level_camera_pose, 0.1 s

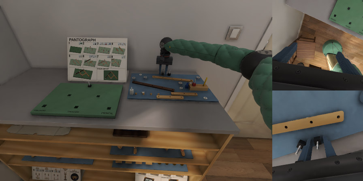R 204 434 870, 0 100 0, -98 0 18, 31. L -591 -22 334, 0 100 0, 99 0 11, 110. Base. Head -6 34. Camera 463, 0 57 82, 100 0 0
R551608467500600500402500518031 L352495334500600500599500511110 B500500500 E500500

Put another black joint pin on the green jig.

R551608467500600499402500518000
